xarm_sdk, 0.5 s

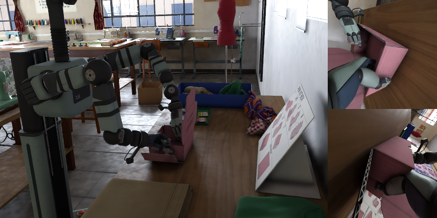R 557 -101 46, 91 -1 -41, 1 100 0, 0, tips 13 35 105, 14 44 105, 5 38 53, -9 37 47. L 551 103 28, 37 20 -90, -6 98 20, 25, tips 13 -30 105, 18 -68 105, 3 -67 105, -10 -65 102. Base. Camera 869 -1232 577, -27 92 -29, 96 28 -4
right.set_servo_cartesian([557.0, -101.3, 45.7, 179.5, 66.0, 178.8])
right.set_gripper_position(0)
right.move_thumb(13.4, 35.1, 104.5)
right.move_index(13.9, 44.0, 105.4)
right.move_middle(5.4, 37.8, 52.5)
right.move_ring(-8.7, 36.5, 47.2)
left.set_servo_cartesian([550.7, 102.6, 27.9, 167.7, 22.2, 178.6])
left.set_gripper_position(265)
left.move_thumb(13.1, -29.8, 104.5)
left.move_index(17.7, -68.5, 104.9)
left.move_middle(3.4, -66.7, 105.4)
left.move_ring(-10.3, -64.9, 102.1)
base.move(0.0, 0.0, 0.0)

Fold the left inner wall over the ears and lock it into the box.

right.set_servo_cartesian([557.0, -101.4, 40.2, 180.1, 67.7, 179.7])
right.set_gripper_position(4)
right.move_thumb(16.6, 65.2, 87.5)
right.move_index(20.8, 13.1, 85.4)
right.move_middle(5.4, 37.3, 53.2)
right.move_ring(-8.7, 36.6, 47.2)
left.set_servo_cartesian([551.1, 103.8, 24.0, 175.7, 38.8, 180.5])
left.set_gripper_position(0)
left.move_thumb(16.2, -58.9, 89.5)
left.move_index(16.7, -47.8, 101.9)
left.move_middle(3.2, -54.8, 102.9)
left.move_ring(-10.3, -58.0, 101.3)
base.move(0.0, 0.1, 0.0)
